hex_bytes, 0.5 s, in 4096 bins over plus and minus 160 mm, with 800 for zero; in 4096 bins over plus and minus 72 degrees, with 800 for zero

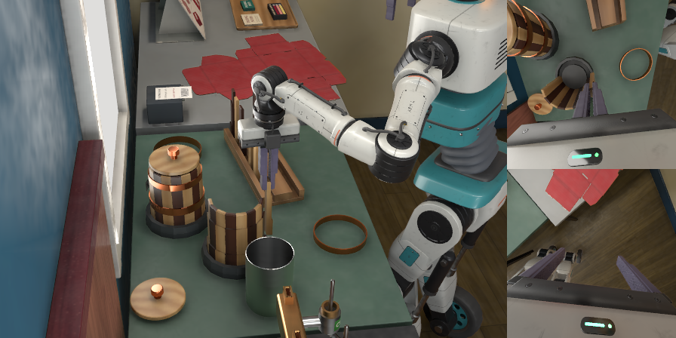R 462 809 2024, 0 100 0, 62 0 78, 128. L 35 927 1267, 0 100 1, 98 0 22, 7. Base. Camera 1130, 0 57 82, 100 0 0

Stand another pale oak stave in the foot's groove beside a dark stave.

8008008008008008000007F77EB80D8017F7802FFF800800800
